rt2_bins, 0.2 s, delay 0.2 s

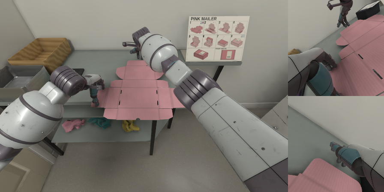R 1056 29 23, 0 0 -100, 100 -1 0, 0, tips 83 118 98, 33 100 129, 6 105 138. L 730 243 26, 11 0 -99, -99 1 -11, 90, tips 21 -3 153, 30 -113 155, 6 -113 154. Base. Head 0 46. Camera 229 0 527, 70 0 -72, 0 -100 0

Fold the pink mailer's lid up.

0 121 128 126 128 128 128 255 128 128 128 128 128 128 128 128 128 127 128 128 128 124 128 62 128 128 128 128 128 128 128 127 128 128 128 128 128 128
